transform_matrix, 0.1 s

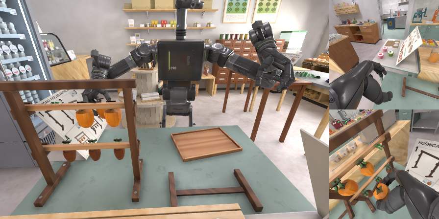R 545 -308 245, 44 62 -65, 57 -75 -34, 45, tips 15 16 124, 23 75 125, 6 77 125, -10 43 56, -22 42 51. L 521 303 342, 36 -35 -86, -71 -71 0, 51, tips 15 -14 125, 24 -80 125, 6 -80 126, -10 -40 66, -21 -39 59. Base. Camera 1063 -20 491, -90 -7 -43, -8 100 -1
right matrix: 0.694 0.569 0.440 0.545 0.219 -0.750 0.624 -0.308 0.685 -0.337 -0.645 0.245; gripper: 0.045; thumb: 0.015 0.016 0.124; index: 0.023 0.075 0.125; middle: 0.006 0.077 0.125; ring: -0.010 0.043 0.056; little: -0.022 0.042 0.051
left matrix: 0.609 -0.708 0.358 0.521 -0.613 -0.707 -0.354 0.303 0.503 -0.004 -0.864 0.342; gripper: 0.051; thumb: 0.015 -0.014 0.125; index: 0.024 -0.080 0.125; middle: 0.006 -0.080 0.126; ring: -0.010 -0.040 0.066; little: -0.021 -0.039 0.059
base: 0.000 0.000 0.000

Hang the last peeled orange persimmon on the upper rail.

right matrix: 0.646 0.484 0.591 0.566 0.115 -0.826 0.551 -0.360 0.755 -0.288 -0.589 0.260; gripper: 0.031; thumb: 0.016 0.029 0.122; index: 0.023 0.069 0.124; middle: 0.006 0.069 0.123; ring: -0.010 0.044 0.055
